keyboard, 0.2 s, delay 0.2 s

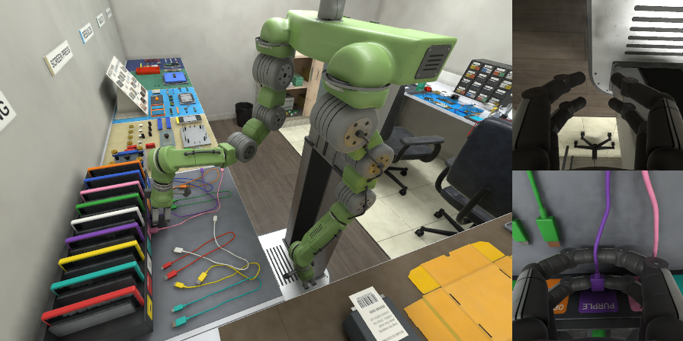R -314 659 527, -24 97 -9, 33 -1 -94, 0, tips 19 -7 129, 18 3 129, -18 13 130, -18 -14 129. L 266 1033 505, 25 96 9, -35 0 94, 30, tips 18 23 147, 18 -23 147, -18 -23 147, -18 23 147. Base. Camera 1495, 3 63 78, 100 -4 0

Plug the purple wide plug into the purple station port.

R> a7 s2
